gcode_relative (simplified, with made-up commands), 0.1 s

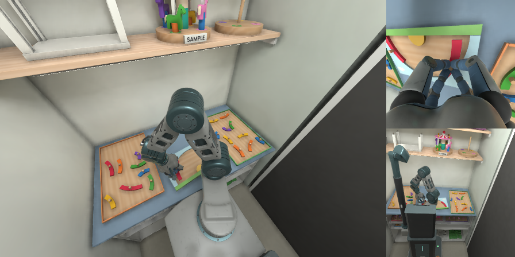R 363 64 79, 3 -34 -94, 64 73 -24, 8, tips 0 -12 157, 13 0 156, 0 14 157, -14 0 157. Base. Camera 12 128 785, 62 -30 -73, -44 -90 0

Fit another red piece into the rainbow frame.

G91 G1 X-0.4 Y0.4 Z-4.9 A1.0 B-0.2 C-0.3 S0.0
